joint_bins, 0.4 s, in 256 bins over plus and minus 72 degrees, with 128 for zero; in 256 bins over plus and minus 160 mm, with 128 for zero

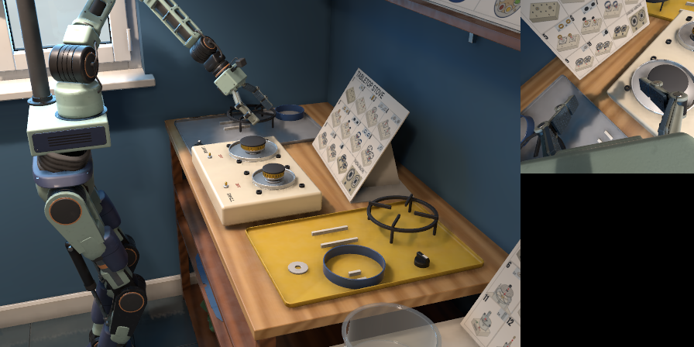R joints -60 50 -55 120 -19 0 -98, 590 -6 972, 58 -41 -70, -58 -81 0, 129. Torso joints 414. Base. Camera 50 -1770 1667, 26 86 -44, 96 -29 -1

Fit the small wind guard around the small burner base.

132 134 139 108 125 135 128 238 128 128 128 128
